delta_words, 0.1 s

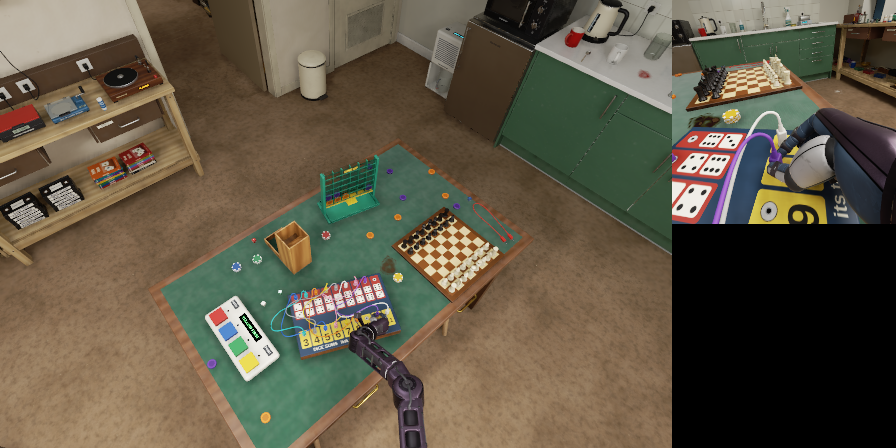R 163 1413 582, -6 70 71, 100 -1 9, 0, tips 16 31 104, 15 50 105, 5 38 53, -9 37 47, -18 35 43. Base. Camera 1472, 0 81 59, 100 0 0

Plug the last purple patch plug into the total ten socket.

R right 1 down 1 tipaway 0t500499500i500501500m500500501r500500500l500500500 B500500500
